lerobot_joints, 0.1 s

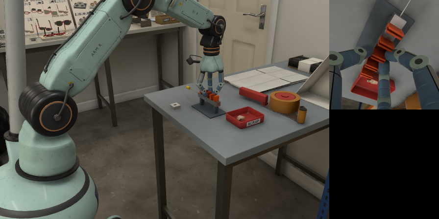R joints -8 31 76 -4 63 11, 559 71 75, 0 -3 -100, 100 -3 0, 15, tips 0 -27 146, 9 5 146, -9 5 147. Torso joints 155. Camera -118 -754 522, 44 78 -44, 86 -51 -4
{"j1.pos": -8.0, "j2.pos": 30.8, "j3.pos": 75.7, "j4.pos": -3.6, "j5.pos": 62.6, "j6.pos": 11.3, "grip.pos": 11, "thumb_x.pos": 0.0, "thumb_y.pos": -26.6, "thumb_z.pos": 146.3, "index_x.pos": 8.8, "index_y.pos": 4.9, "index_z.pos": 146.4, "middle_x.pos": -8.9, "middle_y.pos": 5.2, "middle_z.pos": 146.7, "t1.pos": 154.7}

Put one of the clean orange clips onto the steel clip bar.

{"j1.pos": -7.9, "j2.pos": 30.9, "j3.pos": 75.9, "j4.pos": -3.6, "j5.pos": 62.3, "j6.pos": 11.3, "grip.pos": 0, "thumb_x.pos": 0.0, "thumb_y.pos": -21.9, "thumb_z.pos": 144.7, "index_x.pos": 3.2, "index_y.pos": 1.4, "index_z.pos": 143.1, "middle_x.pos": -3.5, "middle_y.pos": 2.6, "middle_z.pos": 144.2, "t1.pos": 154.8}
